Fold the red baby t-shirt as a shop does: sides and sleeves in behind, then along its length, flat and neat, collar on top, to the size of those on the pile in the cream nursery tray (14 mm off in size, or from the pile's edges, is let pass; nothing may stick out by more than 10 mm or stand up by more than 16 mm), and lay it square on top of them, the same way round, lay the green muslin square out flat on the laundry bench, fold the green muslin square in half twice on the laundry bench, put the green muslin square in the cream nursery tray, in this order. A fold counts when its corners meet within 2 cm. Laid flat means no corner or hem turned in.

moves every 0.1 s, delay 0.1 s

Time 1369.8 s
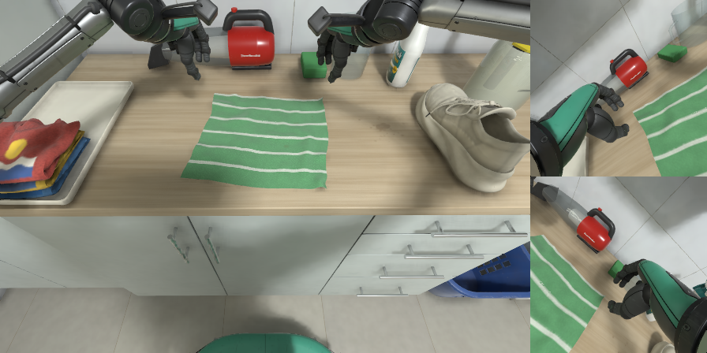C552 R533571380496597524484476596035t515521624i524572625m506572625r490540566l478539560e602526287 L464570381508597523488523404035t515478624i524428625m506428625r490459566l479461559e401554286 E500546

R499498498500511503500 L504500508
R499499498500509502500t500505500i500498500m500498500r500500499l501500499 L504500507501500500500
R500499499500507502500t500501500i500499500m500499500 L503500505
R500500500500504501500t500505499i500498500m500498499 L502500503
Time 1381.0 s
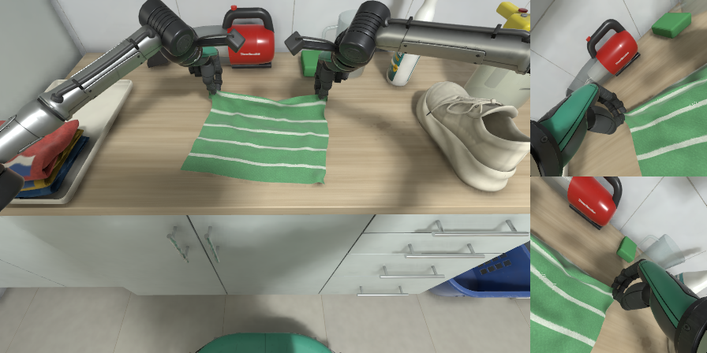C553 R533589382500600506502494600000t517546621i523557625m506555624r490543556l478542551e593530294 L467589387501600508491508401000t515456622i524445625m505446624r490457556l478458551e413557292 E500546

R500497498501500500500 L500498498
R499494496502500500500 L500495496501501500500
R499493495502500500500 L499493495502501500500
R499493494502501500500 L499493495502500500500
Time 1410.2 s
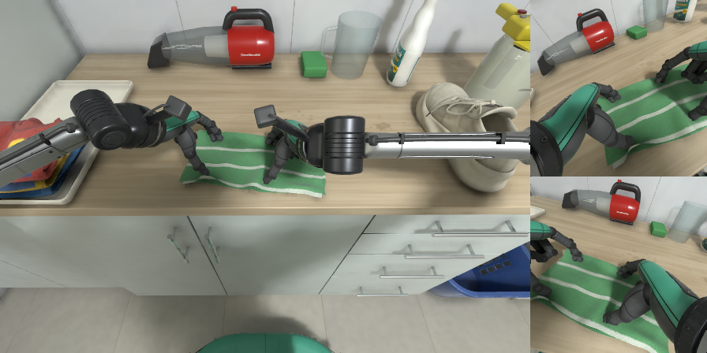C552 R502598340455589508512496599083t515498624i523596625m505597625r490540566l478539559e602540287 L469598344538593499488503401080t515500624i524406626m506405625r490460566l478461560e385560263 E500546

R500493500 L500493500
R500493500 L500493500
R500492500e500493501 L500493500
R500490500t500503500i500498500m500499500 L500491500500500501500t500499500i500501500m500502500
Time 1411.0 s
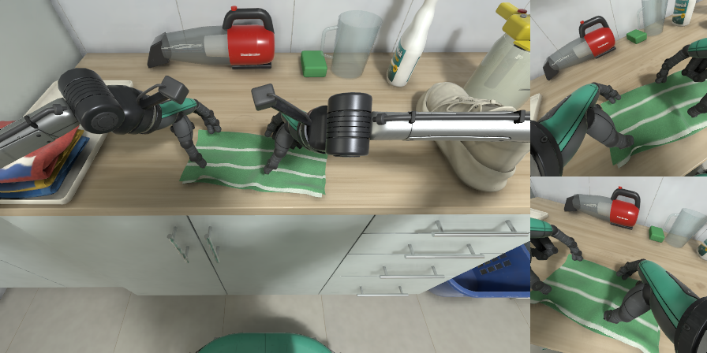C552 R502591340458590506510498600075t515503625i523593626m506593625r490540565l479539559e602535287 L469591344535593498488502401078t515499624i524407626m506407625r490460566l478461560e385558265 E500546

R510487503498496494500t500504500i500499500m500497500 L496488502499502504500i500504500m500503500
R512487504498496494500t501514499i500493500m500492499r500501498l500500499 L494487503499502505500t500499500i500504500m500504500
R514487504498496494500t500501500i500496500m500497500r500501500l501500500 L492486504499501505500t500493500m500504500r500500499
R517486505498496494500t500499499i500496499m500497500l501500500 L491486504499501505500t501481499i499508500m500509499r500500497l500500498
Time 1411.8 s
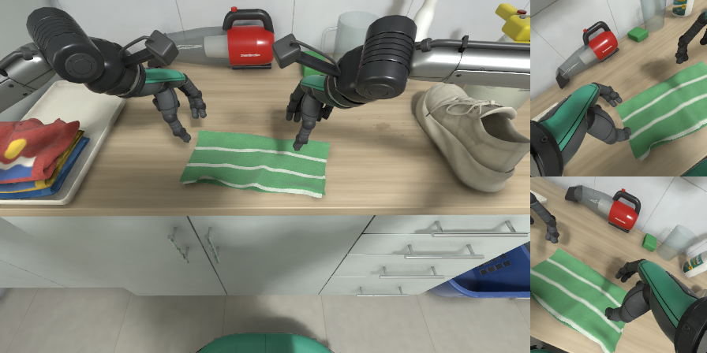C552 R515580343474597497497502600063t515508624i524586625m506586625r490541566l479539560e606526283 L463580346522597494482498402056t516487624i523416626m506416625r490460565l479461559e386554270 E500546

R521487506499497495500t500507500i500496500m500496500l501500500 L489486505500501504500
R521488506499497495500t501517498i499490500m500490499r500500498l500500498 L490487505500501504500t500499500i501500500m500501500
R519488506499497496500t500501500i500499500m500499500r500499500l499500500 L490488504499501503500t500492500i500502500m500503499r500499499
R518489505499498497500t500509499i500494500m500494500r500500499l500500499 L491489504499501503500t500498500i500502500r500499500
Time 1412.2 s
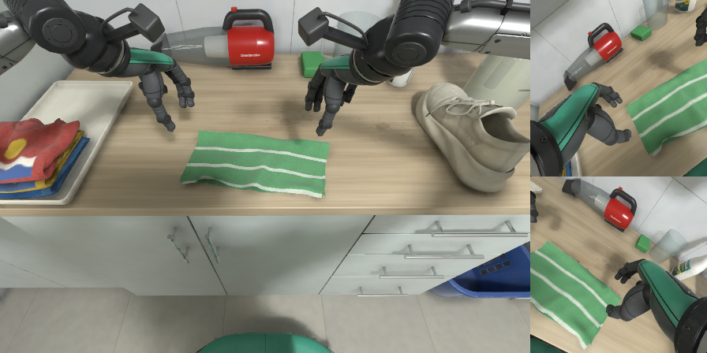C552 R524574345482598494492505600049t515517624i524581625m506581625r490541565l479539559e609524280 L458574348516598492481496402056t515488624i524417626m506418626r490460566l478461559e386551271 E500546

R516491504499498497500t499492501i501502500m500502501r500500501l500500501 L491490503499501503500t500494500i500504500m500504500r500500499
R512493503499498497500r500500501 L494492502500501502500t500502500i500502500m500501500r500500501
Ri500502500m500502500l500500501
Rt500497500 Lm500499500
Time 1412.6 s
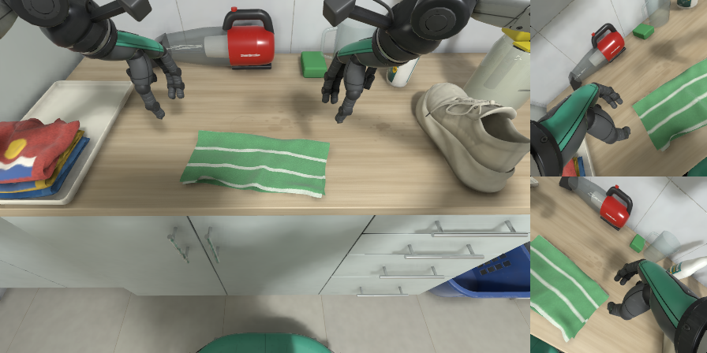C552 R531570347486599492489507599047t515517625i524579625m506579626r490540565l479539559e611523277 L454570349513599491479494402047t515483624i524420626m506421625r490460566l478461559e386549272 E500546

R500500500
R500500500
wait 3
Lr500500499
hold
hold
R498502496501501500500t500501500i500499500 L501503496501500500500
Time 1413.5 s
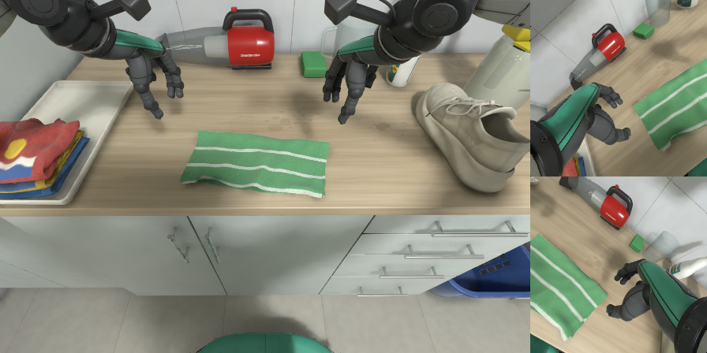C552 R532570347487599492489507599051t515514625i524580625m506580625r490540566l479539559e611523277 L454570350513599491479494402050t515486624i524420626m506421625r490460566l478461559e386549272 E500546

R497505491502502500500 L503506493502500500500t500499500i500501500
R496507488503502500500t501506500i500498500m500498500r500500499 L504507491503499500500t500494500i500503500m500502500
R496508487504502499500t500502500r499500500 L505508490504499500500t500498500i500502500
R495509487504503499500t500506499i500497499m500497499e502501498 L505509490504499499500t501493499i500503499m500503499
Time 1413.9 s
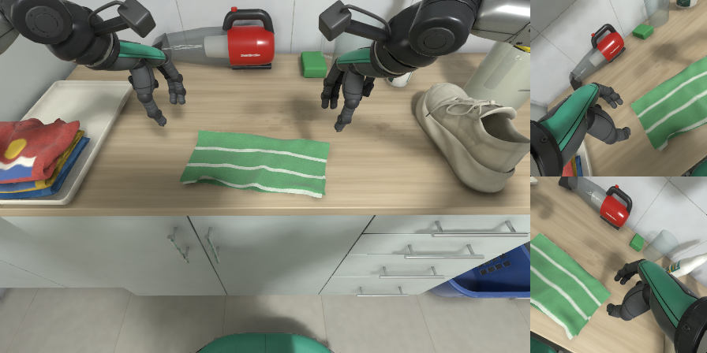C552 R530573344487599496492503600047t515517625i524578626m506579625r490540566l479539559e612523276 L455572347513599495480498402046t515483625i524422626m506421625r490460566l478461559e385550270 E500546

R495510486504503500500t500500499i500498500m500498500r500500501e501500498 L505510489504499499500t500501500i500501500m500502500
R494510485504503500500t500499500 L505510489504499500500t500501500
R494509485504503499500t500499500i500499500m500498500 L506510488504499500500t500501500i500501500m500501500
R495510485505504499500t500503500m500499500r500500499 L506511488505498499500t500496500i500502500
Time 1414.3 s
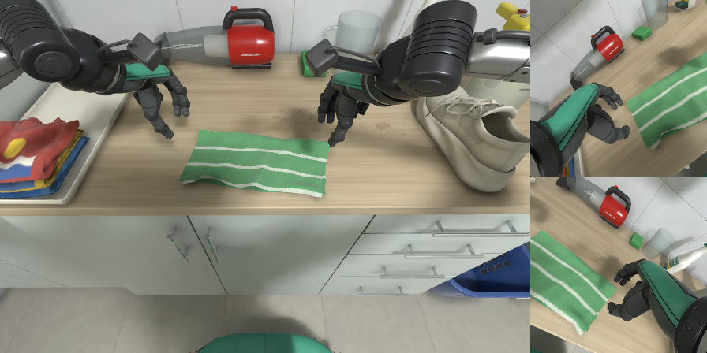C553 R528577338488599503497497600043t515518624i524576625m506577625r490540566l478539559e613524275 L458577342513599501482504402044t515482624i524423625m506424625r490460566l478461559e383551266 E500546

R495511486505504499500t501511498i500495499m500496499r500501498l501500498 L505511489505498499500t500498500i500502500m500502500
R495511486505504499500t500504500i500496500m500496500r500501500l501500500 L505511489505499500500t500496500i500505500m500504500
R495512487505504499500t500502501m500496501r500500501 L505511490505499500500t500497500i500505500m500504501
R495512488505504500500t500502500m500499500r500500501l500500501 L504512491505498499500m500504500e496499491
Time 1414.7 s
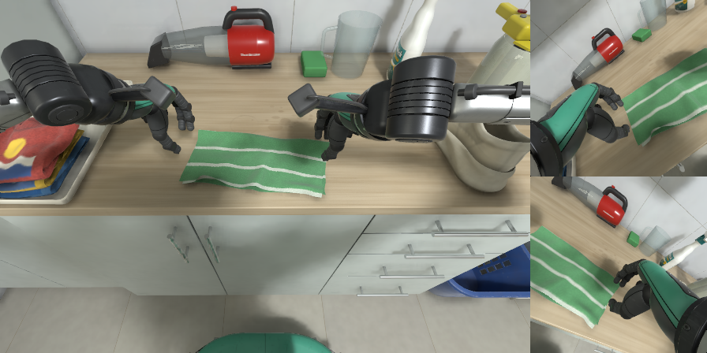C552 R526582332489599511503489599033t515524623i524572625m506573625r490541565l479539559e612526276 L460582338513599510484512402037t515479624i524427625m506427625r490460566l478461559e380551261 E500546

R496511490506504500500t501520495i499491498m500491497r500500498l500500498 L503511492506498499500t501487498i499506499m500505499r500500499l501500499
R497510491506504499500t500503499i500499500m500498499r499500500l499500500 L503510493506498500500t500499500i500501500m500501500r500500501l501500500
R498510493505504499500t501511497i499494499m500493498r500500498l500500499 L503511494505498500500t500493498i500504499m500504499r500500499l500500499
R498510496504503499500t499488503i501504501m500504502r500500501l500500501 L502510497505499499500t499506501i501497501m500499501r500500501l500500501
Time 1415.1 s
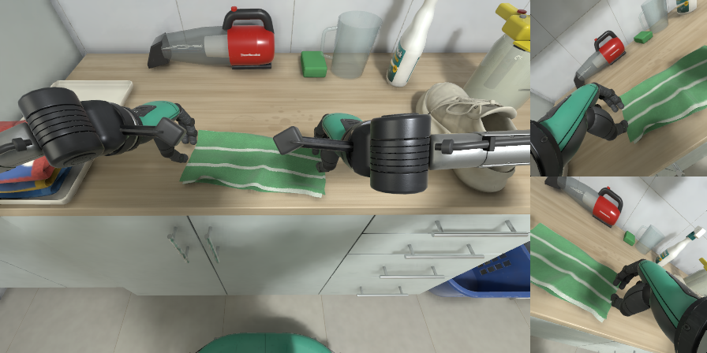C552 R524587328491598520509481598019t516533622i523568624m506567624r490540565l478539559e611529279 L461587335513597518487520403026t516472624i523432625m506431625r490460566l479461559e379552257 E500546

R499510497504502499500 L501510498504499499500
R499509499 L500509499
R500509499501501500500e497501503 L500508499501500500500i500499500
R500508500 L500508500
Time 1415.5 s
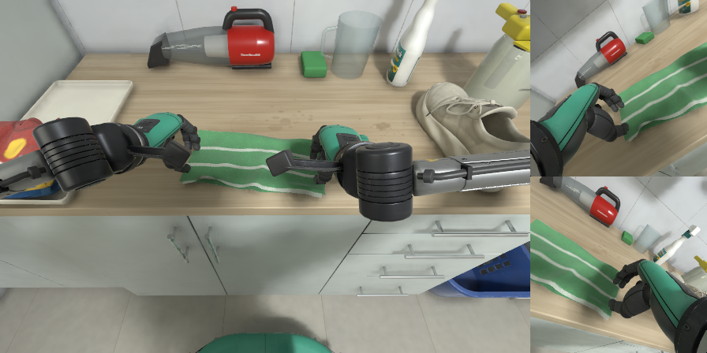C552 R524591328493597525511476596031t515524624i524570625m506570625r490540566l478539559e609532281 L462591335514596523489525404031t515476624i524430626m506430625r490460566l479461560e379553255 E500546

R500507500 L500508500
R500507500 L500507500
R500506500 L500506499
R500506500 L500506499
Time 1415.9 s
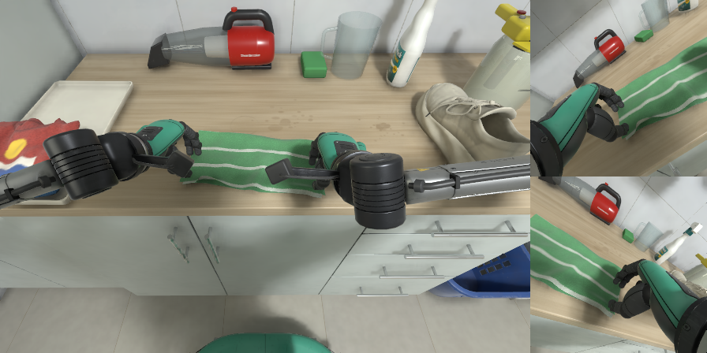C552 R524594328493596525512476596032t515523624i524570625m506570625r490540566l478539559e608533282 L462595335514596523488525404032t515477624i524430626m506430625r490460566l479461560e379554255 E500546

R500505500 L500505500
R500504499 L500504500
R500504499 L500504500
R500504500 L500504500
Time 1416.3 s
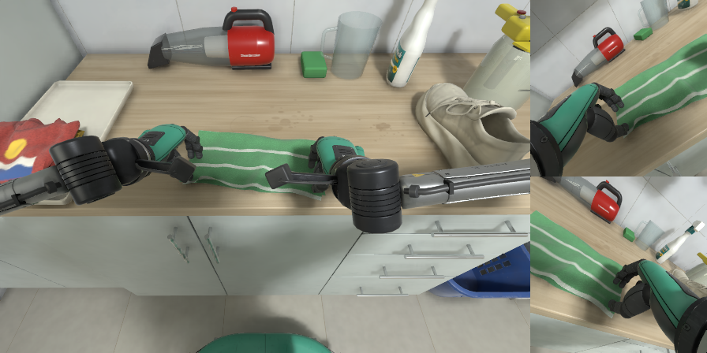C552 R524597328493596525512476596032t515523624i524570625m506570625r490540566l478539559e607534282 L462597334514596523488525404032t515477624i524430626m506430625r490460566l479461560e379555254 E500546

R500503500 L500503500
hold
R501501500
hold
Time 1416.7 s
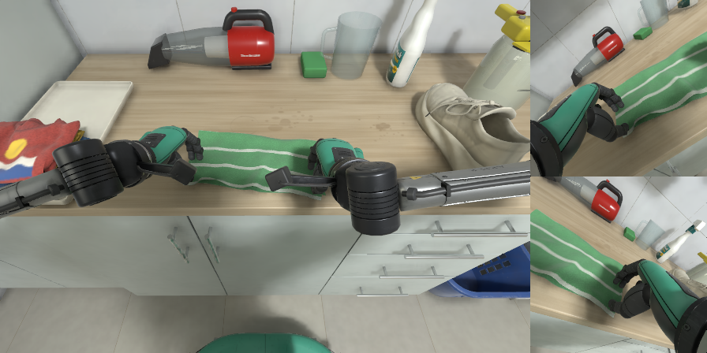C552 R524597328493596525512476596031t515524624i524570625m506570625r490540566l478539559e607535283 L462598335514596523488525404032t515476624i524430626m506430625r490460566l479461560e379556254 E500546

R501501500 L499500501
R502501501
R502501501 L498500501
R503501501 L498500501
Rt499499500 L498501501
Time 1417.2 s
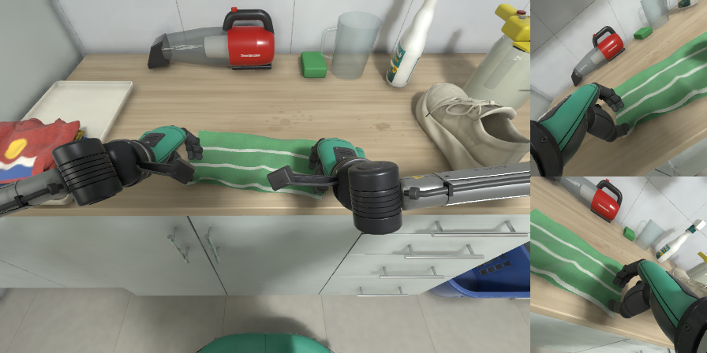C552 R525597328492596525512476596031t516524624i524570625m506570625r490540566l478539559e608535282 L461598335514596523488525404031t515476624i524430626m506430625r490460566l479461560e379555254 E500546

R503501501
L498500501t500501500
R503501501t499498500 L498500501
L498500502
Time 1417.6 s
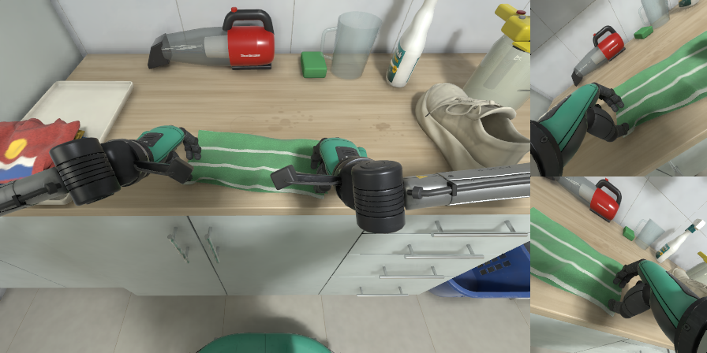C552 R525598328492596525512476596031t516524624i524570625m506570625r490540566l478539559e609535281 L460598335514596523488525404031t515476624i524430626m506430625r490460566l479461560e378555254 E500546

R502501500t498498500
R503501500 L498500501
Lt499501500
R502501501
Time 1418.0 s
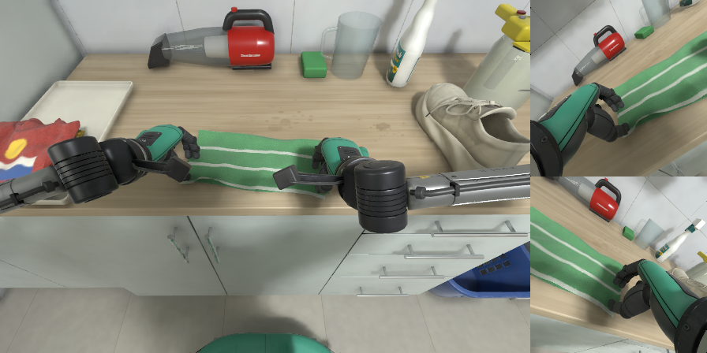C552 R526598328493596525512476596031t516524624i524570625m506570625r490540566l478539559e609535280 L460598336514596523488525404032t516477624i524430626m506430625r490460566l479461560e378554253 E500546

hold
Rt497498501 Lt498501501
hold
Rt497498501
L499501501
Lt499501500
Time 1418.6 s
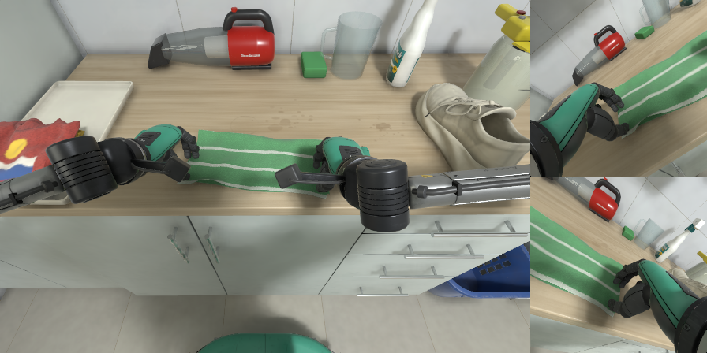C552 R527597329492596525512476596031t516524625i524570625m506570625r490540566l478539559e610535280 L459598336514596523488525404031t515476625i524430626m506430625r490460566l479461560e378554253 E500546

Rt497497500
hold
Lt498501499
R501501500
R501499500 L500499500t498502499
R500497500 L500496500t499502500
R500495500 L500494500
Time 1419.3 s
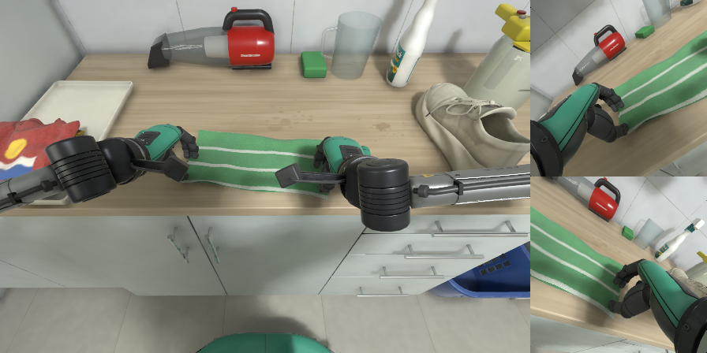C552 R527597328493597525512476596033t514522625i524570625m506570625r490540566l478539559e610535280 L459597336514596523488525404032t514477624i524430626m506430625r490460566l479461560e378554253 E500546

R500494500t500500499 L501493500t501499501
R500493500t502502499 L501493500
R500492500t502502500 L500493500
R500493500 L500493500
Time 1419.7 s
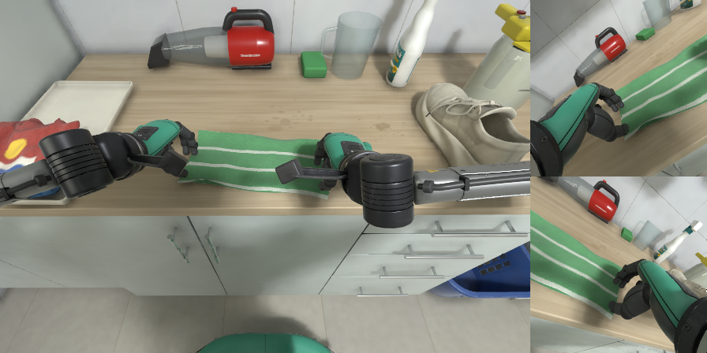C552 R527595328493596525512476596033t514522624i524570625m506570625r490540566l478539559e610534279 L459595336514596523488525404032t514477625i524430626m506430625r490460566l479461560e378553253 E500546

R500493500500499500500 L500493500500501501500
R500492501499495500500e506492494 L500493500500505502500
R499492503498490499500 L499493500499510502500
R498492506497487499500 L499492499499513503500
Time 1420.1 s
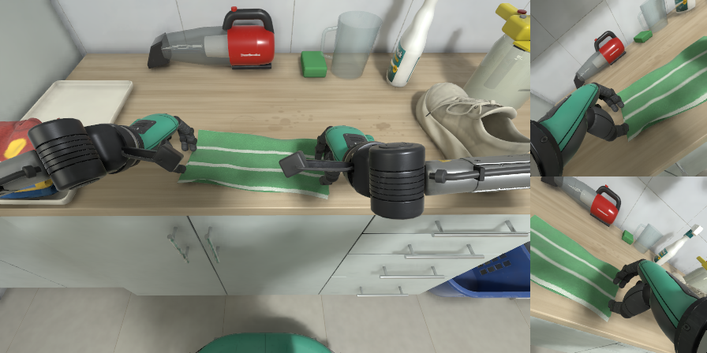C552 R527591329492597524506477597032t515523625i524570625m506570625r490540566l478539559e611532278 L459592335513597522483524405032t514477625i524430626m506430625r490460566l479461560e377552253 E500546

R497492509497486499500 L499492498499514503500
R495491512498486499500 L499493497499514503500
R493491514498485499500 L498493497499514504500
R492490516497485499500 L497492497498515504500
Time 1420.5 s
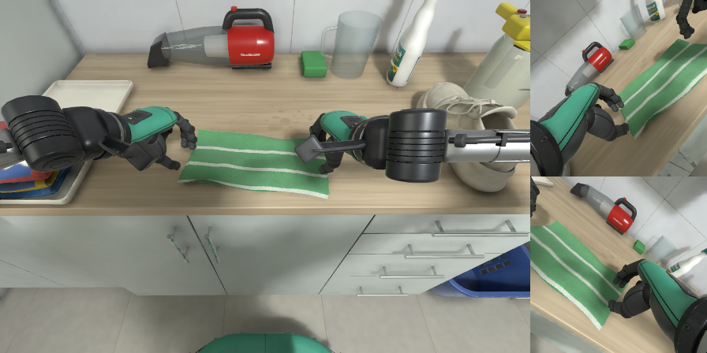C552 R525588333489598518485481597032t515523625i524570625m506570625r490540566l478539559e614529274 L459588334513598518462522410032t514477625i524430626m506430625r490460566l479461560e376547252 E500546

R491490518497485499500 L497492497498516503500
R489491520497484499500e493489508 L498492497499516503500
R488492521497484499500e490488511 L497493496499515504500
R487492521497484499500e489489512 L498494496499516504500
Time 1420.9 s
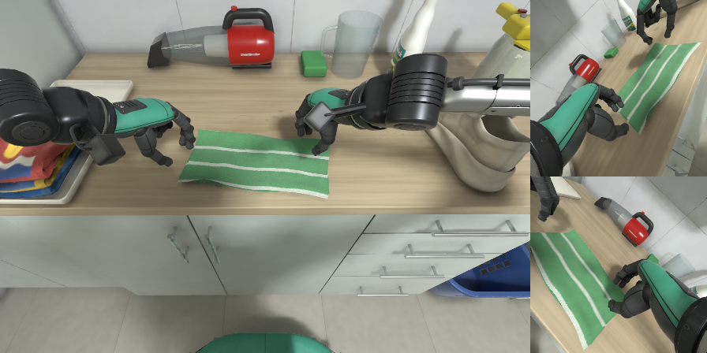C553 R520584341488599510462486591032t515523625i524570625m506571625r490540566l478539559e612525276 L458585333511599513441517421032t514477625i524430626m506430625r490460566l479461560e375544251 E500546

R486493520498484499500e486490514 L498494497499516504500
R485494519498484499500 L498496497498516504500
R484495517497484499500 L498496498498516504500
R483496514497484499500 L499497498499516503500
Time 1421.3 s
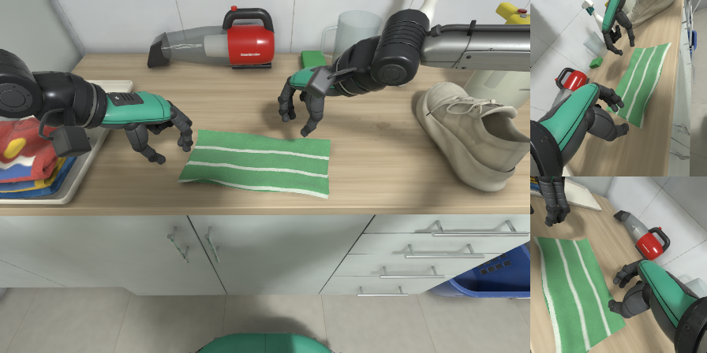C553 R514581349488599503441491580032t515523625i524570625m506571625r490540566l478539559e606520283 L457583331507599509423511437032t514477625i524430626m506430625r490460566l479461560e375543252 E500546

R483498511498485499500t500501500i500499500m500499500 L500499499499516503500t501499500i500501500m500501500
R482499509500487499500t501505499m500498500 L501499500499514502500
R482500507501489499500t500501500m500499500 L501499500499511501500
R482500506501489499500 L501500499499510501500e503500507
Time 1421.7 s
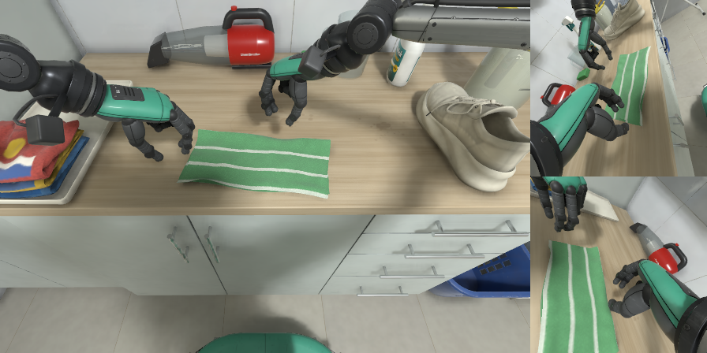C553 R506580353490599498425494566029t515526624i524570625m506569625r490540566l478539559e598521289 L457582331505600506410507456030t515476625i524430626m506431625r490460566l479461560e377545256 E500546

R481500506501489499500 L501500499500510501500
R480501506501490499500 L502500500500510501500
R480501505500490499500 L503501500499509501500
R480501505500490499500 L503501500499509501500
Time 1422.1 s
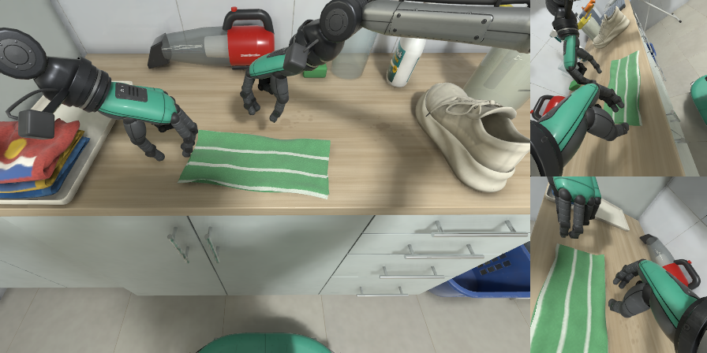C552 R497581356492600498415495553030t515525625i524569625m506569625r490540566l478539559e590524295 L457583331505600505405506470030t515476625i524430626m506431625r490460566l479461560e378546260 E500546

R479501504501490499500 L503501500500509501500
R479501503501491499500e479503509 L504500500500509501500
R480502502501491499500e478502509 L504500500500509501500
R480502502501491499500 L504501500500509501500
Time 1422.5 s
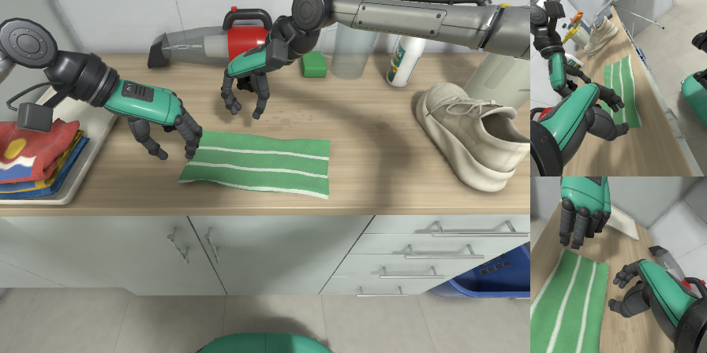C552 R488581358495600497408496539030t515525625i524569625m506569625r490540566l478539559e581527300 L459583331504600504401504483030t515476625i524431626m506431625r490460566l479461560e381548263 E500546

R479502502501492499500 L504502500499508501500
R480503501501492499500 L504502500499508500500
R481503501501492499500 L504502500500508500500
R481503500501493499500 L505502500500507501500
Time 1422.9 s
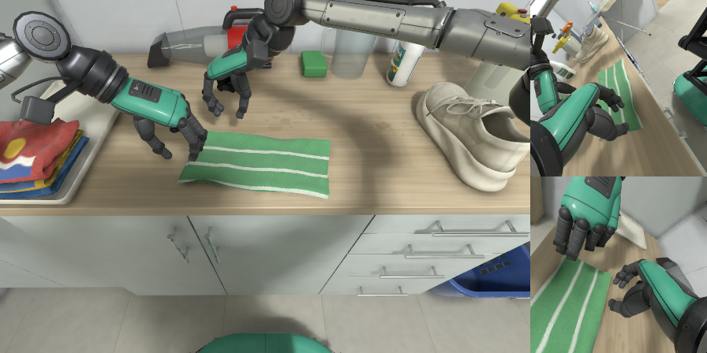C553 R480582358497600498404497527030t515525625i524569625m506569625r490540566l478539559e571529302 L460584331504600502400504496030t515476625i524431626m506431625r490460566l479461560e383550267 E500546

R482504499500493499500 L504502500499506501500
R483503499500493499500 L504502501500506501500
R484503499501494499500 L503502501500506501500
R485503499501495499500 L503502501500505500500
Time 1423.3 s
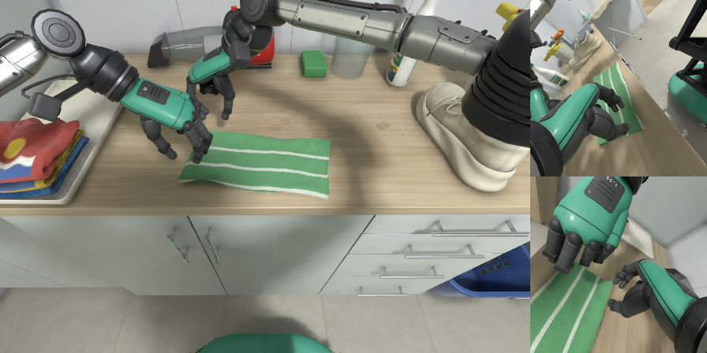C553 R472584358498600497401499516030t515525625i524569625m506569625r490540566l478539559e562532304 L462585331502600502400502506030t515476625i524430626m506431625r490460566l479461560e386551271 E500546

R487503499501496499500 L503502500500505500500
R492501499500497500500 L502501500
R497500500
hold
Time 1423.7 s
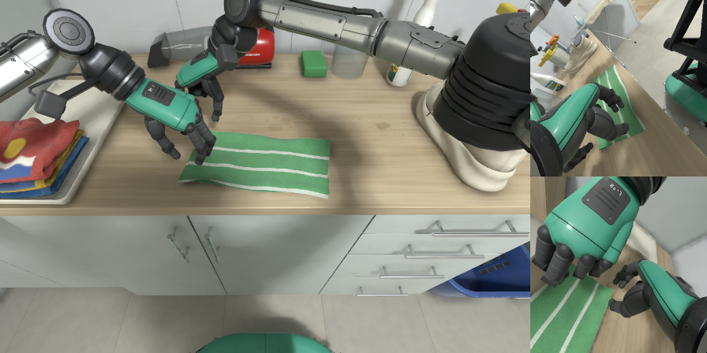C553 R467585358499600498401500511030t515525625i524569625m506569625r490540566l478539559e555533304 L463585331502600501401502512030t515476625i524431626m506431625r490460566l479461560e388552273 E500546

hold
R500504499 L500504500
R500508499 L500508500
R500511499e501501499 L500511500
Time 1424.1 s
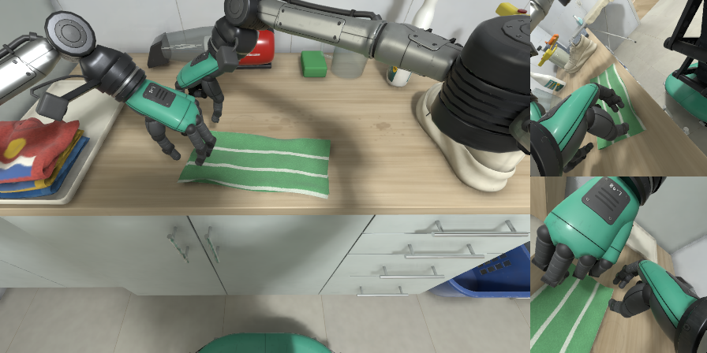C552 R467586358499600498401500511030t515525625i524569625m506569625r490540566l478539559e555534304 L463587331502600501401502511030t515476625i524431626m506431625r490460566l479461560e388553273 E500546

R500511500 L499511500
R500511500 L499512499
R500513499 L499512499
R500511499 L500511500
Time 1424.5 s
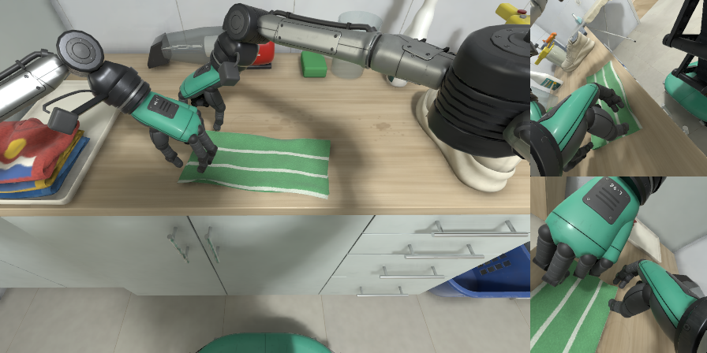C552 R467592358499600498401500511030t515525625i524569625m506569625r490540566l478539559e554535304 L463592331502600501401502512030t515476625i524430626m506431625r490460566l479461560e388554272 E500546

R500510499 L500510501
R500508500 L500508500
R500506500 L500506499
R500505500 L500505500
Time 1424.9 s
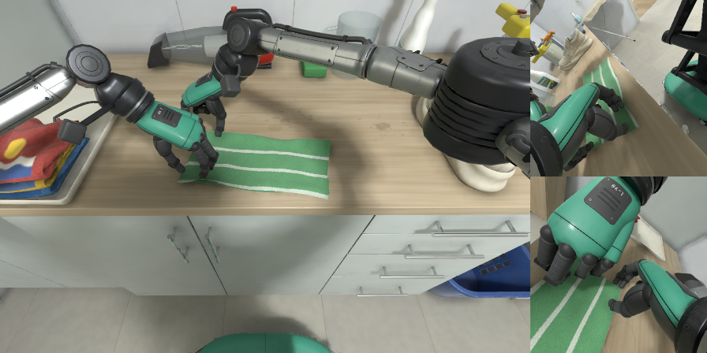C552 R467596358499600498401500511030t515525625i524569625m506569625r490540566l478539559e554538304 L463596331502600501401502511030t515476625i524431626m506431625r490460566l479461560e388556271 E500546

R500505500 L500505500
R500505500 L500504500
R500504500 L500504500
hold
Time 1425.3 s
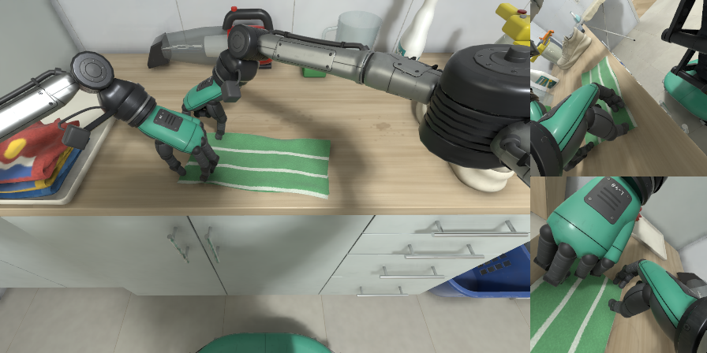C552 R467598358499600498401500511030t515525625i524569625m506569625r490540566l478539559e554539304 L463598331502600501401502511030t515476625i524431626m506431625r490460566l479461560e388556271 E500546

R500501499 L500502499
R500502500
R501502500
L500502500t500500499
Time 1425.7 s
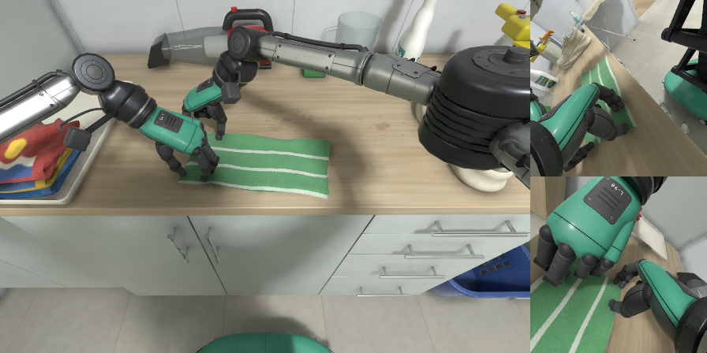C552 R467598358499600498401499511030t514524624i524569625m506569625r490540566l478539559e553540304 L463599331502600502401502511030t515476625i524431626m506431625r490460566l479461560e388557271 E500546

hold
Rt501499500
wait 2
Rt501503499m500499500 Li500501500m500501500
Rt501511498i499496500m500496499r500500498l501500499 Lt501493499i499505499m500504499r500500498l500500499
R500502500t502518496i499493499m500492498r500500497l501500497 Lt502485497i499508498m500508497r500500497l500500497
Rt502518495i499492498m500492497 Lt502481495i499510497m500509496l501500497
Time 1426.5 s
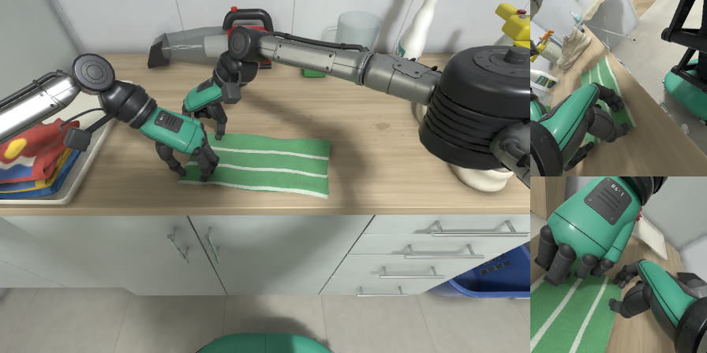C552 R467598358499600498401499511026t515527624i524569625m506568625r490540565l479539559e554540304 L463599331502600502401502511028t515475624i524432625m506432625r490460566l479461560e388557271 E500546

Rt501513496i499492498m500492498r500500497 L500501500t501485496i499508498m500508498r500500497
Rt500503499i500496499m500497499r500500497l501500498 Li500506499r500500497l501499497
Ri500498500m500499501l501501498 Lm500503500
Rt499497502r500500497l500501498 Lt500500501m500502500r500500497
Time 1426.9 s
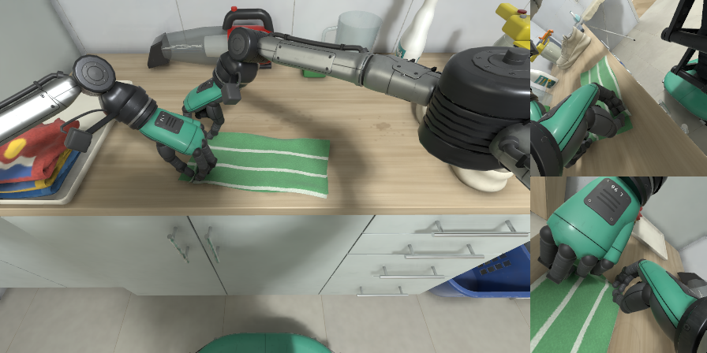C552 R467599358499600498401499511001t517544620i523561623m506559622r490540562l479539556e554540304 L463599331502600501401502511000t516457619i523442623m506442622r490460562l479461556e388557271 E500546

Rt498486504i501504502m500505503r500500502l500500502 Lt500501501i500501500r500500497l500500498
Rt499487504i501505502 Lt499503502i500500501m500500501l500500498
Rt499493503i501506502m500503502r500500506l500499505 Li500500501m500500501r500499497l500500498
Rt500497501i500501501r500500502l500500502 Lt499504502l500499498
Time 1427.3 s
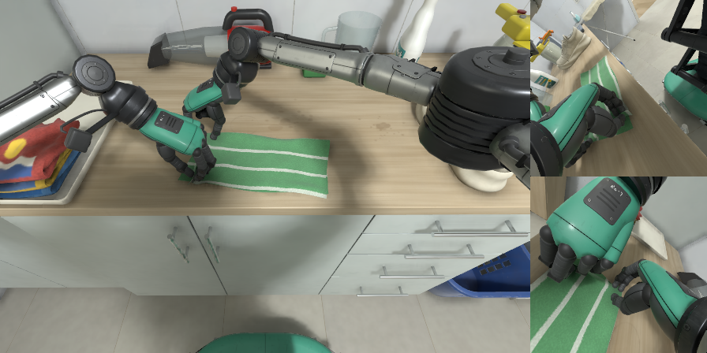C552 R467599358499600498401499511012t515534623i523562624m506561624r490540562l479539556e554540304 L463599331502600502401502511001t516459621i523443623m506443623r490460559l479460553e388557271 E500546

R500502500t500499501i500502501r500500503l500500502 Lt500498500i500502500m500502500
Rt501507498i500497499m500497499r499500500 L500500500500500499500t500498500r499499499
Rt501514496i499494499m500494498r500501498l500501498 Lt501493498i500504499m500504499r499498499l500499500
Rt502519493i499492497m500492496r500500497l501500497 Lt501493498i499504499m500504499
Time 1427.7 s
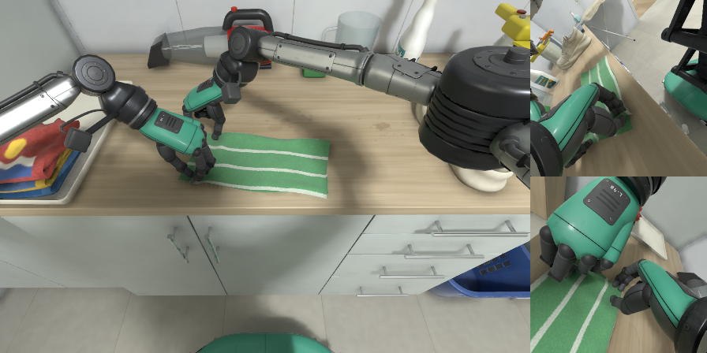C552 R467598358499600498401499511013t515533624i523563625m506561625r490540565l479539559e554540304 L463599331503600502401502511001t516460622i523444624m506444623r490459557l478459551e388557271 E500546

Rt501514495i499493498m500494497r500500497l501500497 Lt501489496i499506498m500506498
Rm500496499r500500497l501501498
Rr500500497l500500498 Lt501488495i499507498m499506497
Ri499496499l500500498 L500500500499500499500t501487495l500500499
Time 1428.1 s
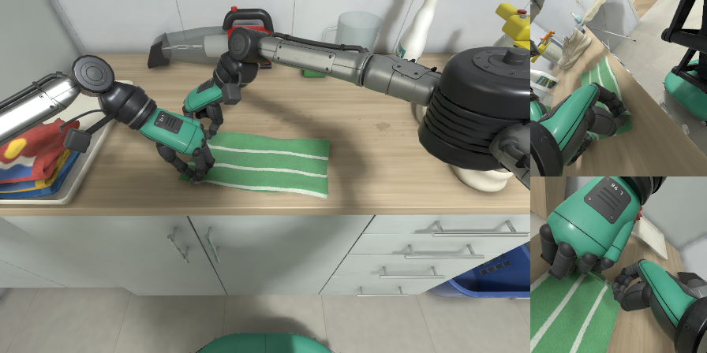C552 R467599358499600498401499511000t516548620i523557623m506555622r490540562l479540556e554540304 L463599331503600502401503511000t516459622i523445624m506446623r490457556l478458551e388557271 E500546

Rt501506498i499495499m499496499r500500497l500500498 Lm499506497
Rl500501498
Rr500501497l500501498 Lm500507498
Rt501507497i500494498m500496498l500501498
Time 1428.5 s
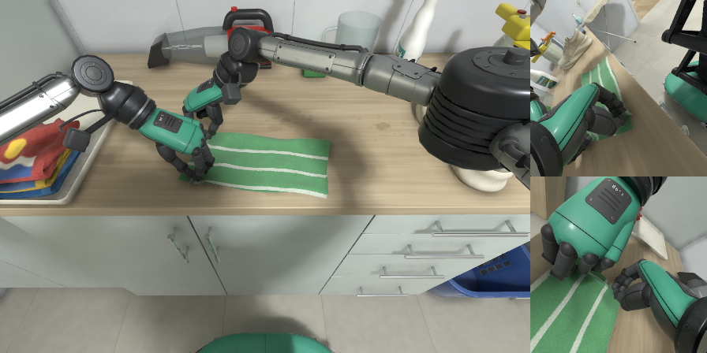C552 R467599358499600498401499511000t516548620i523556624m506554623r490540559l479540553e554540304 L463599331504600501401504511000t516459622i523446624m506446623r490457556l478458551e388557271 E500546

Li499507498
Rr499501499l500501499 Lt502486495
Rt501508497 Li499508498
Rr499502499 Lt501485494i498508497m500507497
